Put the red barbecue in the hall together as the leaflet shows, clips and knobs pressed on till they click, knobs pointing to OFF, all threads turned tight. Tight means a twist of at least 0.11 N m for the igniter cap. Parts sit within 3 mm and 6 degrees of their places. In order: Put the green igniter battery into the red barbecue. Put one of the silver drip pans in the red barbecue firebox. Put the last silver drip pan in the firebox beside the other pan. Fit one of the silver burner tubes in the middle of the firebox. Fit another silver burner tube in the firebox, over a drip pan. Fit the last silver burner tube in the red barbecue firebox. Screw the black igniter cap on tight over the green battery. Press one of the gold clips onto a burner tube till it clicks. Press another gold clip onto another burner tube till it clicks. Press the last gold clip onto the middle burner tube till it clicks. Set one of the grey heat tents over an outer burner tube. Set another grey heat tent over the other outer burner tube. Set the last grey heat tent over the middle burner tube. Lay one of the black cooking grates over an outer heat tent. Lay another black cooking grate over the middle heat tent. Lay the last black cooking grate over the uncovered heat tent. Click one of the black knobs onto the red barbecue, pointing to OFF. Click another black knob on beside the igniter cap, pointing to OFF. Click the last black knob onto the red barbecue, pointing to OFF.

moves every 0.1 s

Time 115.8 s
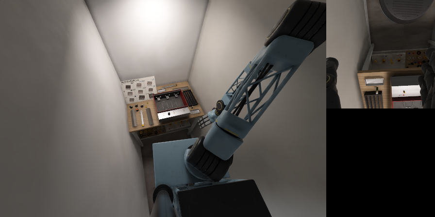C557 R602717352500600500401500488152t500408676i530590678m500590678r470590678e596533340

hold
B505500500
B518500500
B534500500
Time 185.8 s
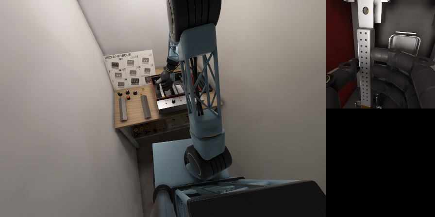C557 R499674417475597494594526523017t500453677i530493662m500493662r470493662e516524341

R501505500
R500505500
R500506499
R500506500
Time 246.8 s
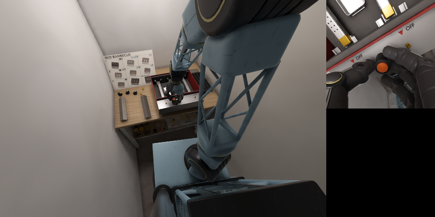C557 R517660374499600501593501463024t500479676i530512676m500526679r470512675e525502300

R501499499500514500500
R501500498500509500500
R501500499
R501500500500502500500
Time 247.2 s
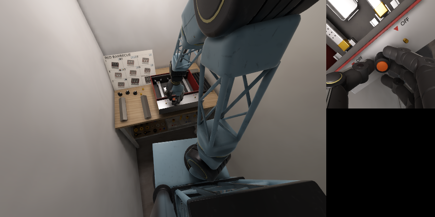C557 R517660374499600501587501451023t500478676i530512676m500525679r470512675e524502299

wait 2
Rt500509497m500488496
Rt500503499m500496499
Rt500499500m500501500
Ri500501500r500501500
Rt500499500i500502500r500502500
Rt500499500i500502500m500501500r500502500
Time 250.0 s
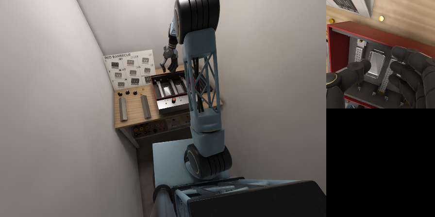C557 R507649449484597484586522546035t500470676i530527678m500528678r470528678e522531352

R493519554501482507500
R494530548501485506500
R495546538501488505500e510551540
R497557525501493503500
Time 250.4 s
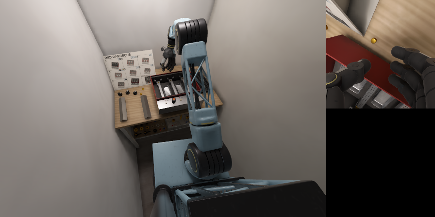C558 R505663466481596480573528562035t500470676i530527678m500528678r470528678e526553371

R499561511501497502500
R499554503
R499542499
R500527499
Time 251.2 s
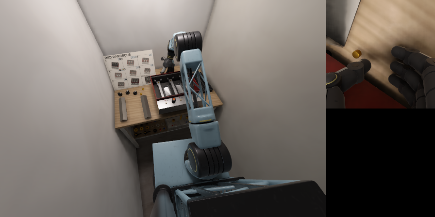C557 R505685468480596481572528563035t500470676i530527678m500528678r470528678e526566379

Rt500486500i500492501m500492501r500491500
Ri500486496m500486496r500486496
Ri500486495m500485495r500486495
Rt500494500i500486495m500486495r500486495
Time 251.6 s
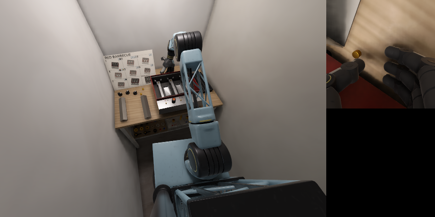C558 R505685468480596481572528563033t500457676i530514674m500514675r470514674e526566379

Ri500486494m500487495r500486494
Ri500487494m500488496r500487494
Ri500487493m500489496r500487493
Ri500488492r500487492
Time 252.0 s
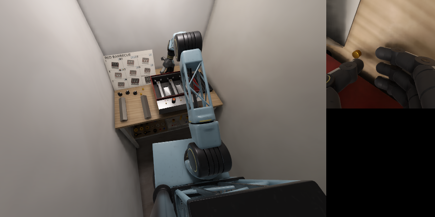C558 R505685468480596481572528563021t500456676i530498667m500500670r470498667e526566379

Ri500488492r500488492
Ri500489492r500491493
Ri500491493r500494494
Ri500494494r500496495
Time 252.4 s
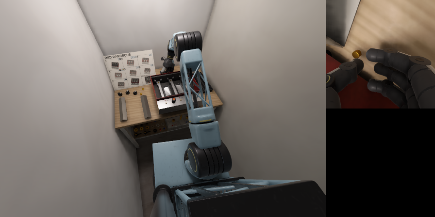C558 R505685468480596481572528563019t500456676i530485657m500498669r470487658e526566379

Ri500497495r500497496
Ri500498496r500498496
Ri500498496r500498496
Ri500498496
Ri500499496r500499498
Ri500499496
Ri500499496r500500499
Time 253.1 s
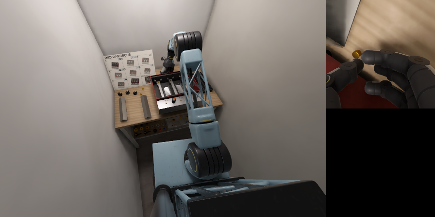C558 R505685468480596481572528563019t500456676i530481648m500498669r470484652e526566379

R499500499i500500499
R496502496i500500499
R491504493i500500499
R488504490501499500500
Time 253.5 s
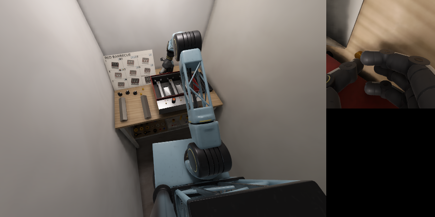C558 R502686466480596481572528563019t500456676i530481646m500498669r470484651e525565379

R486504489
R486503489
R487504490
R490506492
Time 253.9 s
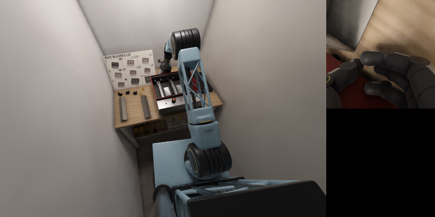C558 R497688463480596481572527564019t500456676i530481646m500498669r470484651e523562376

R494508495
R497509498
R499509499
R500507499
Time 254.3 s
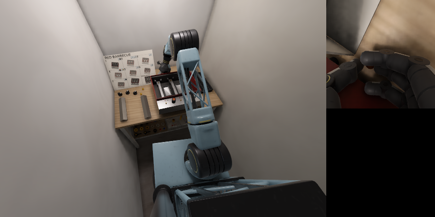C558 R496692461480596481572527564019t500456676i530481646m500498669r470484651e521564377

R500505500
R500503500
hold
Rm500501500
hold
Rt500505500m500502500
Rm500502501
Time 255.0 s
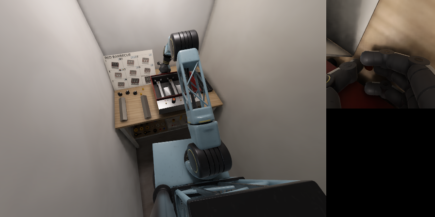C558 R496693461480596481572527564018t500456676i530481646m500498668r470484651e521564377

Rt500505500
Rt500505500
Rt500506499m500501501
Rt500506499m500500501
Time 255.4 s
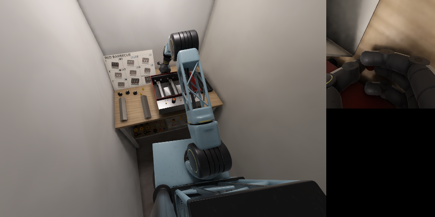C557 R495693461480596481572527564014t500461676i530481646m500498669r470484651e521564377

Rt500506499m500499500
hold
Rt500506499m500498500
hold
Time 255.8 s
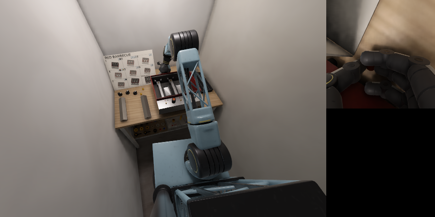C557 R495692461480596481572527564013t500462676i530481646m500498669r470484651e521564377

hold
R501498501m500499500
R502496503
R504497507
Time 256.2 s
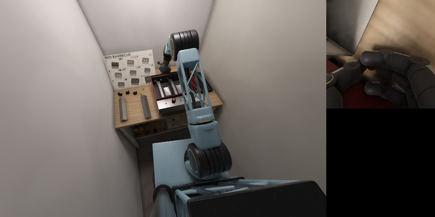C558 R496691462480596481572527564014t500463676i530481646m500500670r470484651e522564377

R506498511t500506499
R509499515500499500500
R511500518500498500500
R513500521500495500500
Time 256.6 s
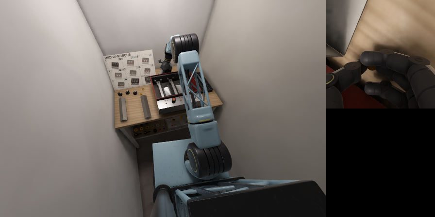C557 R499691467481596481571527565013t500464676i530481646m500501671r470484651e523569380

R514500522500493500500
R513500521500492500500
R511500519500492500500
R509500517500493500500
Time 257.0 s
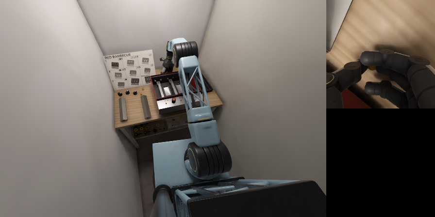C558 R505691477483596478563527573013t500464676i530481646m500501671r470484651e526579385

R508500513501495500500
R505502508501497500500
R502503504
R500504501
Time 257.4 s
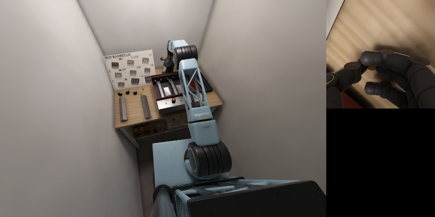C558 R507692480484596478560527576013t500464676i530481646m500501670r470484651e528585387

R500502501
Rt500504500m500498499
hold
Rt500495500m500500501
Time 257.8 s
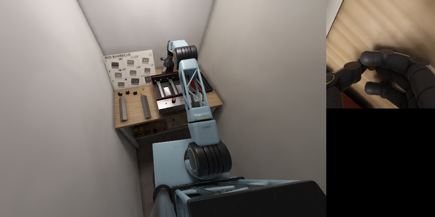C557 R507692480484596479560527576013t500463677i530481646m500500670r470484651e528585387

hold
Rm500500501
Rt500496500
Rt500496500
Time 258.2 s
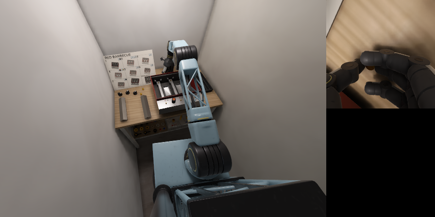C557 R507692480484596479560527576017t500459676i530481646m500499670r470484651e528585387

Rt500496500
Rt500496499
Rt500496499
Rt500497500
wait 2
R500492500
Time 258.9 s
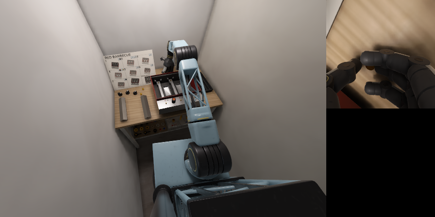C557 R507692480484596479560527576023t500452676i530481646m500499670r470484651e528585387

R500483500501500501500
R498470502506500506500
R496465504512499513500
R493474508518499519500
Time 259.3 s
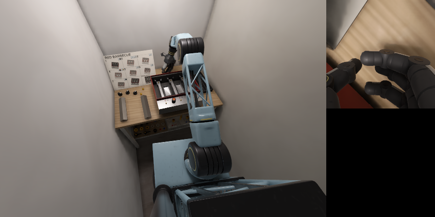C557 R505680482473596490556525579024t500452676i530481646m500500671r470484651e531574383

R491492511522499522500t500501500
R493508510518500519500
R496513506512500512500
R498511502506500506500
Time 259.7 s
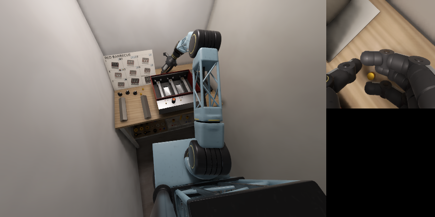C558 R502683485453588509551518584023t500453676i530481646m500500671r470484651e545564380

hold
R501501500
hold
hold
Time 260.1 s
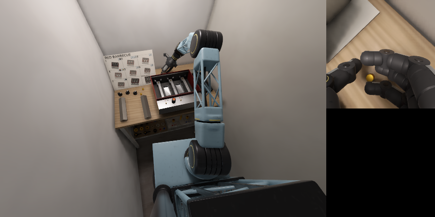C558 R502683486452587510551518584023t500453676i530481646m500500671r470484651e547564380

hold
Rt500506499i500497493m500502501
hold
Rt500505500i500497493m500502501
Ri500498494m500501501
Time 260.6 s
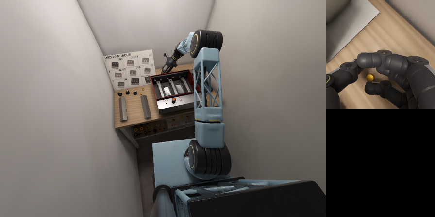C558 R502683486452587510551518584020t500458676i530478638m500502672r470484651e547564380

hold
hold
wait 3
R503503496
R507506492
